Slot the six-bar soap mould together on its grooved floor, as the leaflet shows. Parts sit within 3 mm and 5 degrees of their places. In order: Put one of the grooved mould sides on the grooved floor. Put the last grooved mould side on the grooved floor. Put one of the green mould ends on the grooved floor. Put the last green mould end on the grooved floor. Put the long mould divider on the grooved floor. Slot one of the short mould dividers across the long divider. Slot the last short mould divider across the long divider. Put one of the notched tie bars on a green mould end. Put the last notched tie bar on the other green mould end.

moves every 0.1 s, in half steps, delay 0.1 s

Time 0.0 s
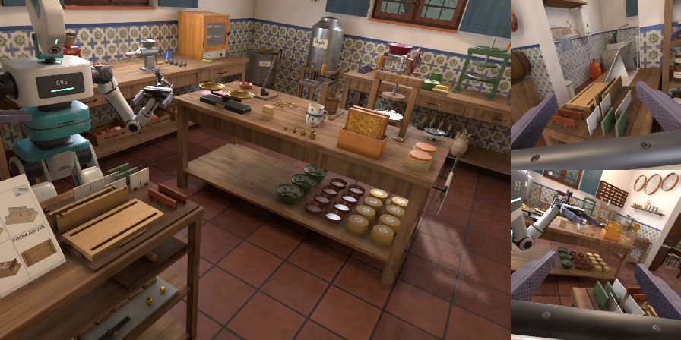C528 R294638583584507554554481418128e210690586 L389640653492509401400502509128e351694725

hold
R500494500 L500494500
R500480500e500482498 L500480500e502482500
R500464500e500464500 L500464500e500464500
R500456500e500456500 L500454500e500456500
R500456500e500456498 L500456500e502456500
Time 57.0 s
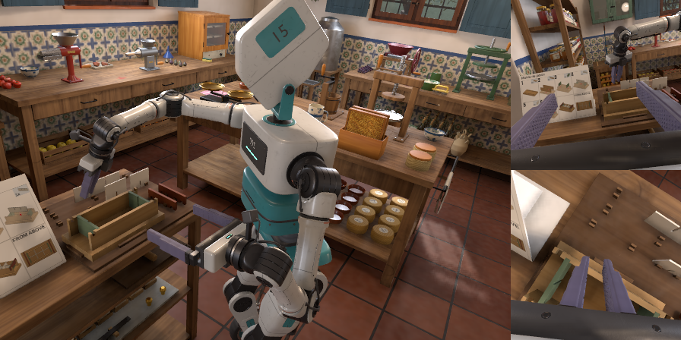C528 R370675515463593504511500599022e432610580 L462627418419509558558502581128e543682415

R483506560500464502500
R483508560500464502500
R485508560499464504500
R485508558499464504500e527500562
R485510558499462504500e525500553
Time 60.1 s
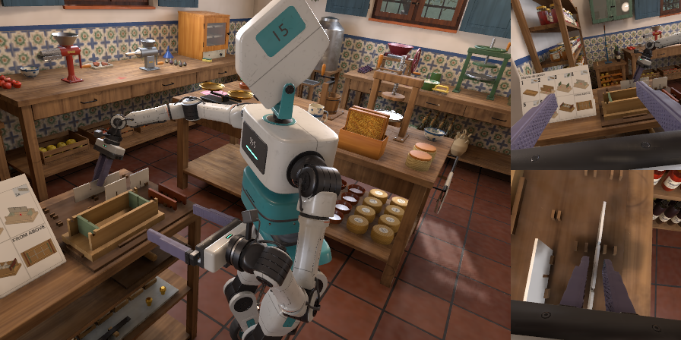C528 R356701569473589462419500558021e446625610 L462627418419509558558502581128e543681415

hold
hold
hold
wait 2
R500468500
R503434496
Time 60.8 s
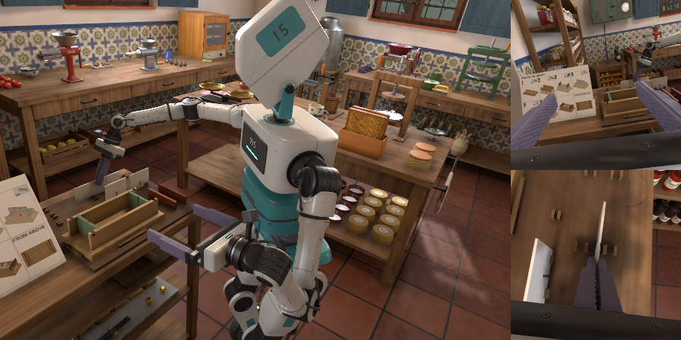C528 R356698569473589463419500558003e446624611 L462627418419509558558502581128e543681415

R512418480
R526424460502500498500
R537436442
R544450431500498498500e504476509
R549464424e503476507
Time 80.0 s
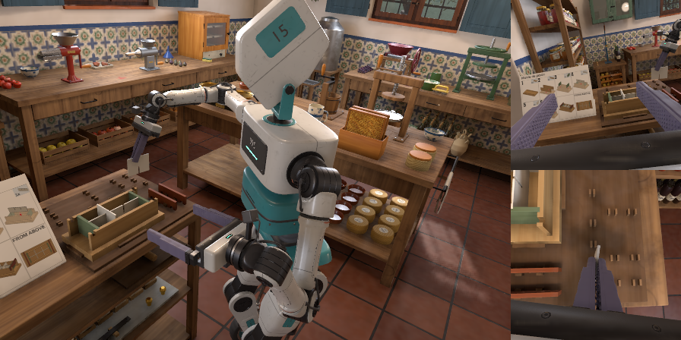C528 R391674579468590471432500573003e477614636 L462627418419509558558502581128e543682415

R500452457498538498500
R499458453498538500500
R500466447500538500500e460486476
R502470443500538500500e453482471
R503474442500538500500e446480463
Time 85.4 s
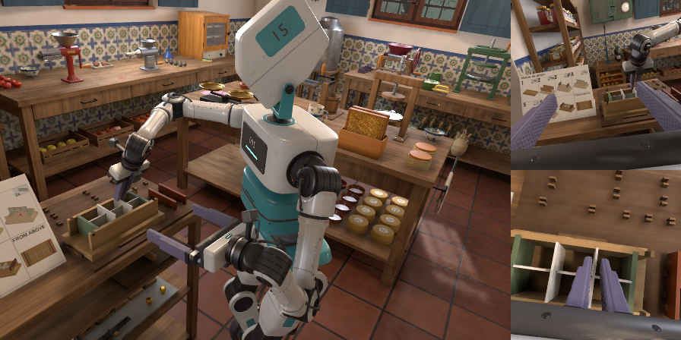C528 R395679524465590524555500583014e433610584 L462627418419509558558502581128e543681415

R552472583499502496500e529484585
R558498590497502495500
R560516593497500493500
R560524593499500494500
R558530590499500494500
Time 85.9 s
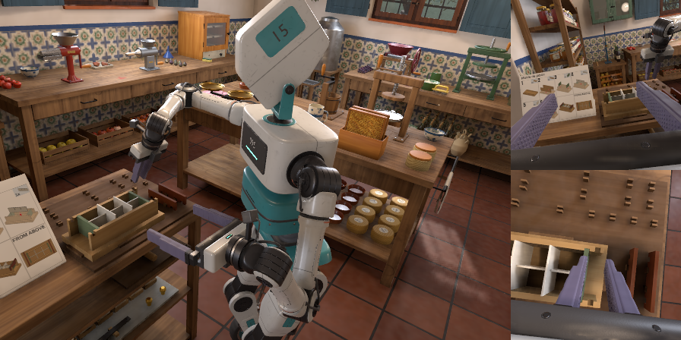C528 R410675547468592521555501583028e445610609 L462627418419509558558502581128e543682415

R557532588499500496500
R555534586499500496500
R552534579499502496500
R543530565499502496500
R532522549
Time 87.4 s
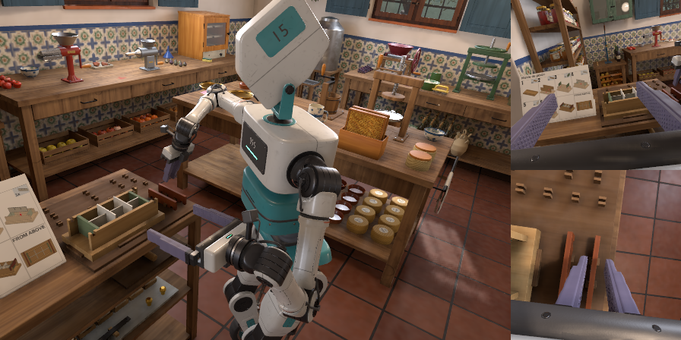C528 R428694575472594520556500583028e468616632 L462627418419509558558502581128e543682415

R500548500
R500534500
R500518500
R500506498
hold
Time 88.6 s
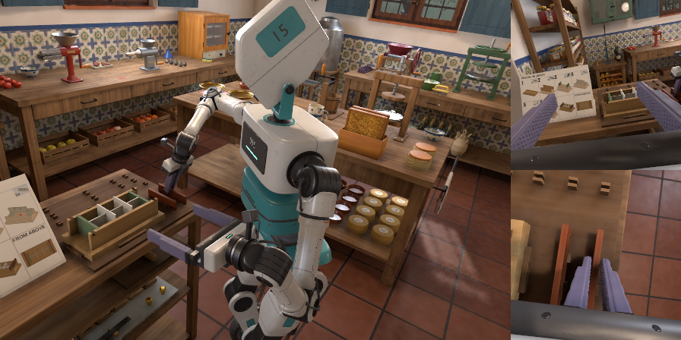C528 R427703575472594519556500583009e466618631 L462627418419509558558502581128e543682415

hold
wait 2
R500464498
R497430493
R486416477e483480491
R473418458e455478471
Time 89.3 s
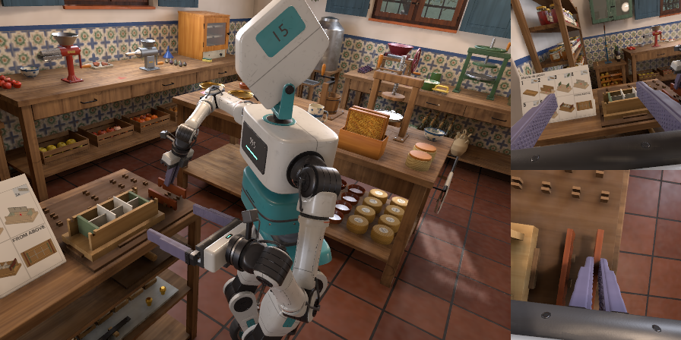C528 R426691572471594519556500583009e466616631 L462627419419509558558502581128e543681415

R462428442502500498500e434478451 Le502502502
R454442430e425478435
R450456421
R448470417
R450484421500500500500
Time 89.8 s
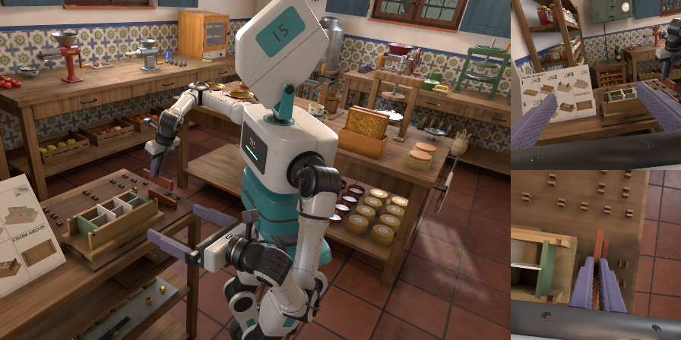C528 R414677553473594520556498583009e447610613 L462627418419509558558502581128e543682415

R456496431
R470512454
R484522475
R494516491
hold
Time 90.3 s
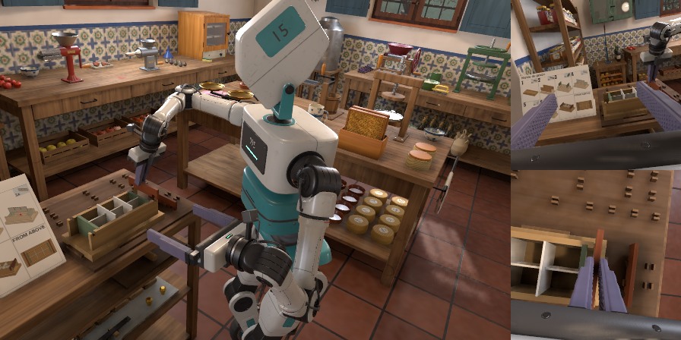C528 R407679542473594521556498583009e440611602 L462627419419509558558502581128e543682415

hold
hold
R502506502
R502510502
R500512500
R500514500
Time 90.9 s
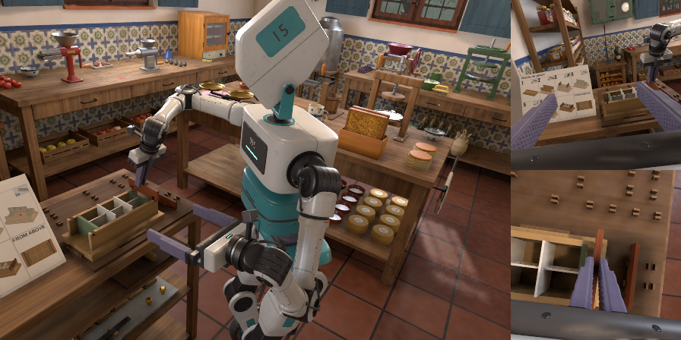C528 R407680542473594520556498583009e440612602 L462627418419509558558502581128e543682415

R500514500
R500514500
R500516500
R500518502
R500518502
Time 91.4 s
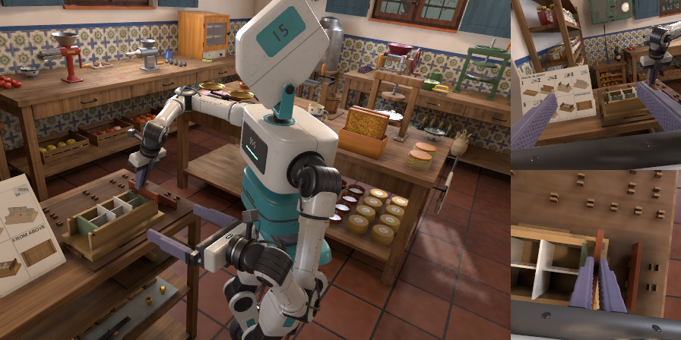C528 R407684542472594520556498583009e440613602 L462627418419509558558502581128e543682415

R502516502
R502516500
R502514500
R502510500
hold
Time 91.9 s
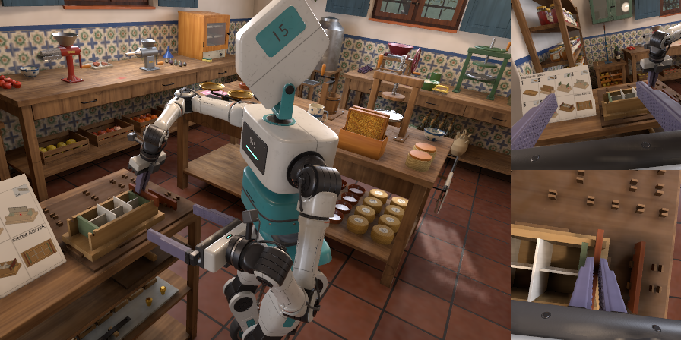C528 R407687542472594520556499583009e440614601 L462627418419509558558502581128e543682415

hold
R502504500500500498510
R502500500
hold
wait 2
R502464502500500500509
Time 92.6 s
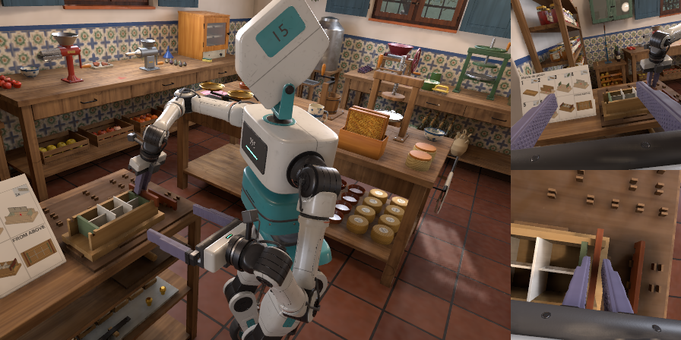C528 R407687542473594521556498583019e440614601 L462627418419509558558502581128e543682415

R508434510502500502500e508466514
R530450534503500507500
R550488558504500509500
R557520566504500509500
R556538561505500507500
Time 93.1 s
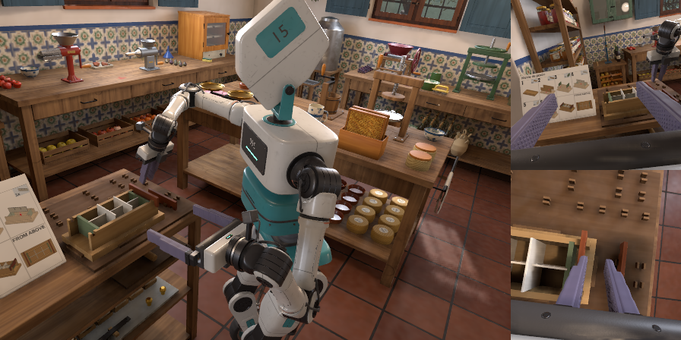C528 R415678551467592522556500583028e446611612 L462627418419509558558502581128e543682415

R544538549503500505500
R532532535502500502500
R517518517
R505506505
hold
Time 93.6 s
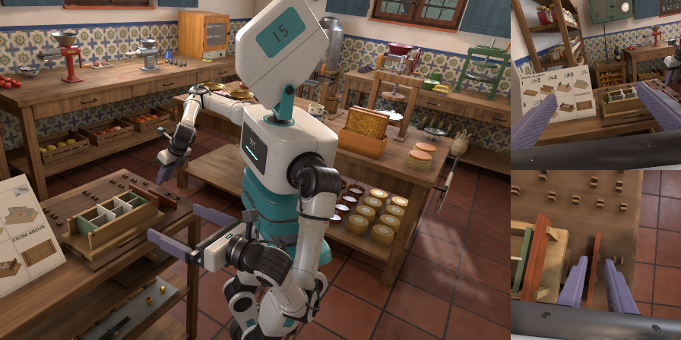C528 R424686560464590524556500583028e452615619 L462627419419509558558502581128e543682415

hold
R500528502
R500556502
R500566500
R500560500e492516488
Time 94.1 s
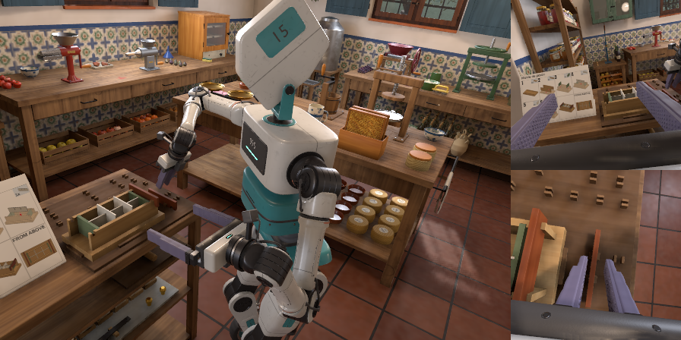C528 R424694561465590524556500583028e451618618 L462627418419509558558502581128e543682415

R500548500
R500534500
R500518498
hold
R500500500
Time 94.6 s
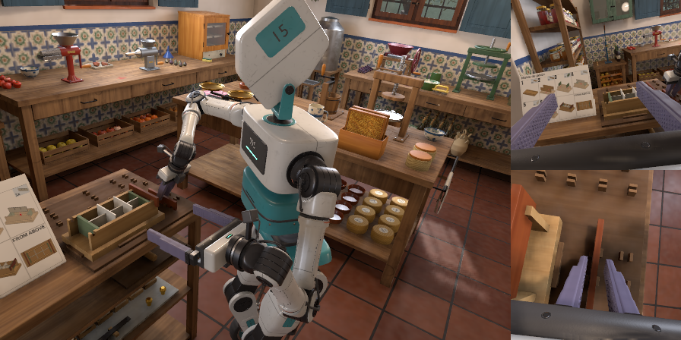C528 R424703561464590524556500583028e450620616 L462627418419509558558502581128e543682415

R500500502500500500472
hold
R500500500
hold
hold
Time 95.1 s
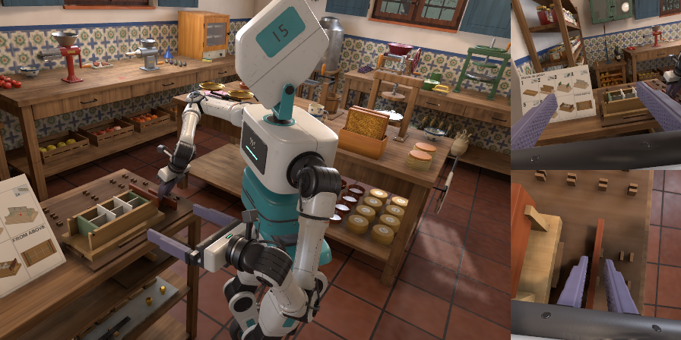C528 R424703561464590524556500583009e450620616 L462627418419509558558502581128e543682415

hold
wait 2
R498464498
R495428493
R489410482
R480408468502500500500
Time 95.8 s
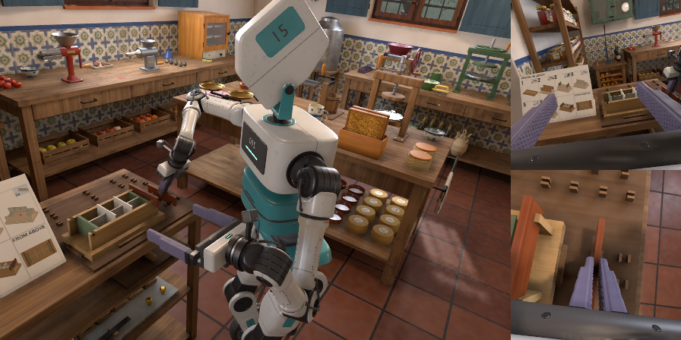C528 R423693560464590524556500583009e450616617 L462627419419509558558502581128e543682415

R466416451e464462455
R459428437
R452440428
R449450423500500500500
R446458419
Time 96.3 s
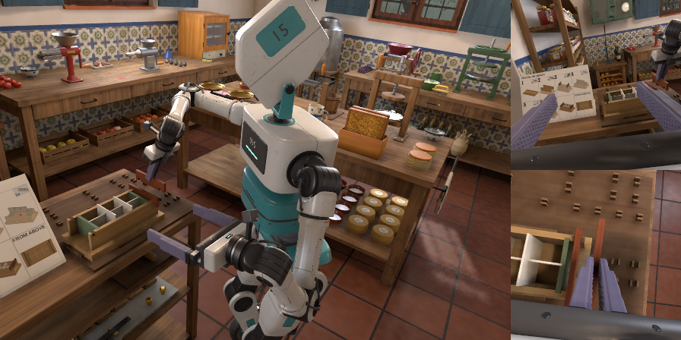C528 R413673544465590525556499583009e439608600 L462627418419509558558502581128e543681415

R445466416500500500500
R443474414
R443480412e478486410
R443486412e484486410
R441492412
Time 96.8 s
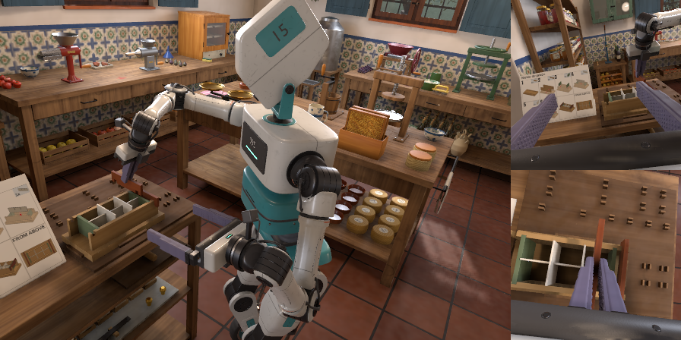C528 R398665520466591526556498583009e432604575 L462627418419509558558502581128e543682415

R439500411
R439508411
R441518414500500502500
R444528418
R452542432500498502500
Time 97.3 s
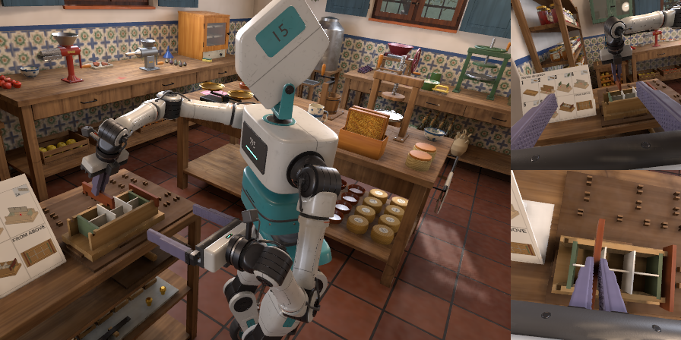C528 R382667496467591526557497582009e434607545 L462627418419509558558502581128e543682415

R461554448
R475552471
R488544490
R496526499
hold
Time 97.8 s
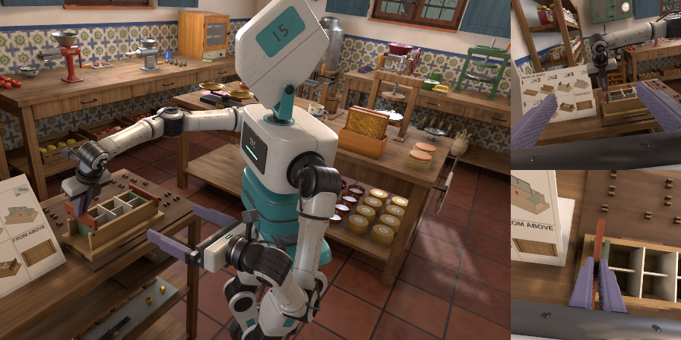C528 R376679486466591525556498583009e438613534 L462627418419509558558502581128e543682415

hold
R498504500
R498510500
R500514500
R500514502
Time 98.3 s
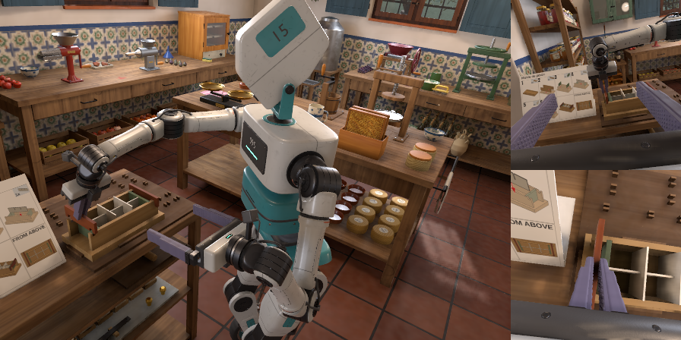C528 R376681486466591525556498583009e438614533 L462627418419509558558502581128e543682415

R500512502
R500514500
R500516500
R500516502
R500516502
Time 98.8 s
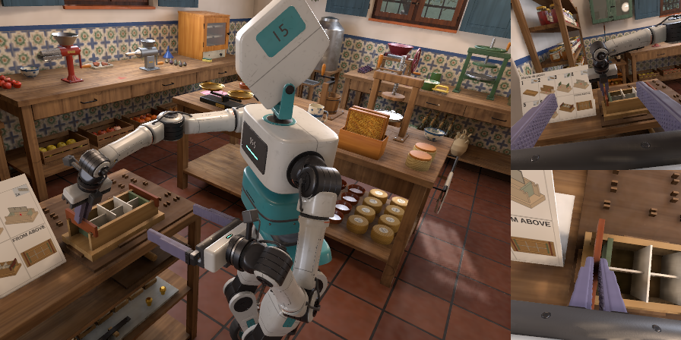C528 R376684486465590525556498583009e438616533 L462627418419509558558502581128e543682415

R500516500
R500514500
R500512500
R500508500500500500500
hold
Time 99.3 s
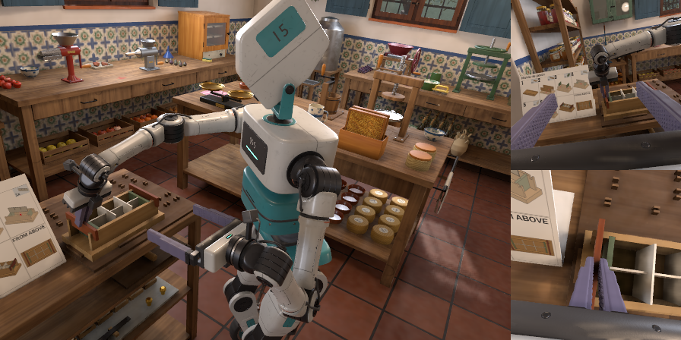C528 R376687487465590525556498583009e438617533 L462627419419509558558502581128e543682415

hold
R500504500500500500510
R500502500
R500500500
hold
R500500500
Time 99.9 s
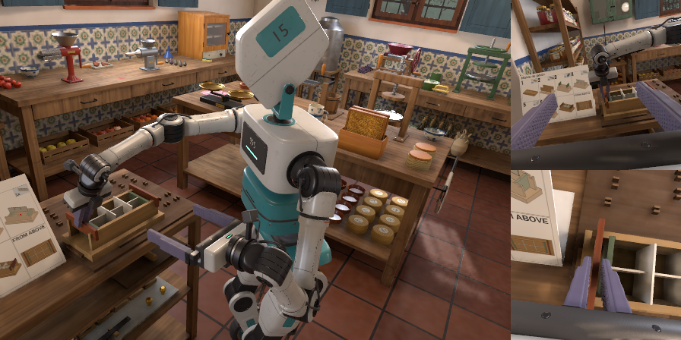C528 R376687486465590525556498583019e438617533 L462627418419509558558502581128e543682415

hold
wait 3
R500462500500498500540
R502424502500496500540
R507404507500490500540
R514406515500482500540
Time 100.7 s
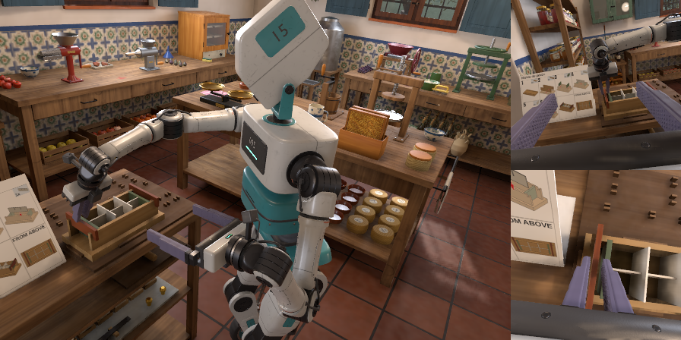C528 R376676487464590525554498584035e436610537 L462627418419509558558502581128e543682415

R525410529500480502524
R537420544500480502500
R548438556500478500500
R557458566502478500500
R564478571502478500500
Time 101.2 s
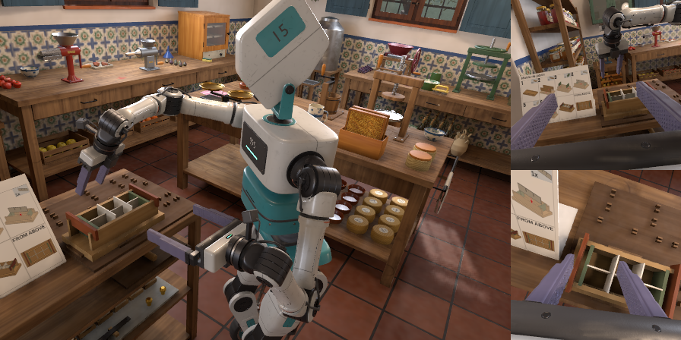C528 R385655498458589516536500593070e432599562 L462627418419509558558502581128e543682415

R568494574500480500500
R564504571500480498500
R559512566500482498500
R550518556500488498500
R539518542500494498500
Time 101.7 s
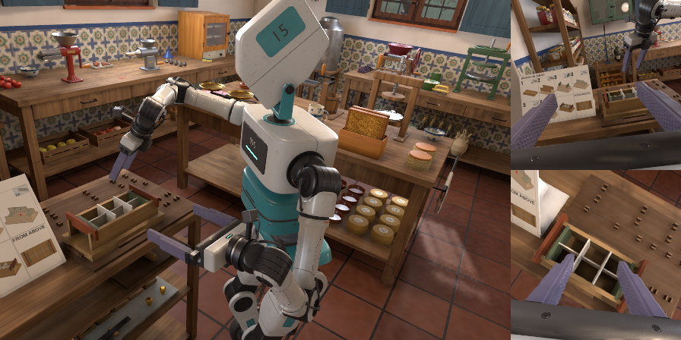C528 R402654516455589508517500598070e435600588 L462627418419509558558502581128e543682415

R520512522
hold
hold
hold
R500500500
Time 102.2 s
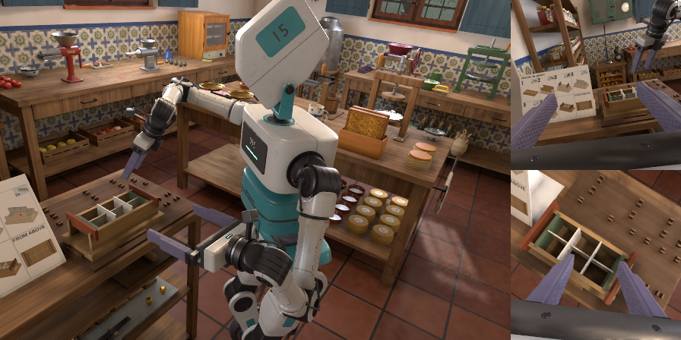C528 R406656521455589507516500599070e436601591 L462627418419509558558502581128e543682415

hold
hold
hold
hold
hold
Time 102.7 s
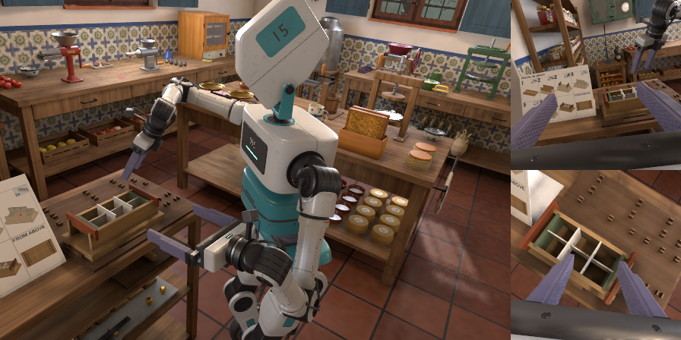C528 R406656521455589507516500599070e436601591 L462627418419509558558502581128e543682415

hold
hold
hold
hold
hold
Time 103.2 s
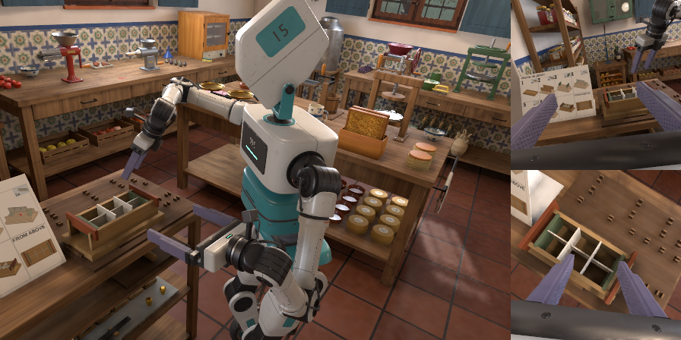C528 R406656521455589507516500599070e436601591 L462627418419509558558502581128e543682415

done
